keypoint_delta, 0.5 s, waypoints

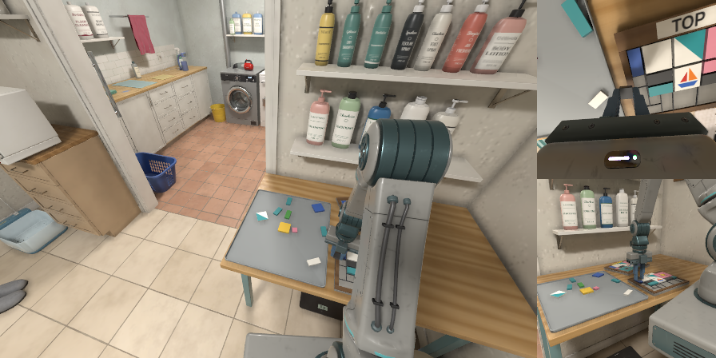R 256 687 413, 0 100 1, 90 0 -43, 22. Base. Camera 749, 0 62 78, 100 0 0

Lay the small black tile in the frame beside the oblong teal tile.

R536514439502500490498500506 B501500500
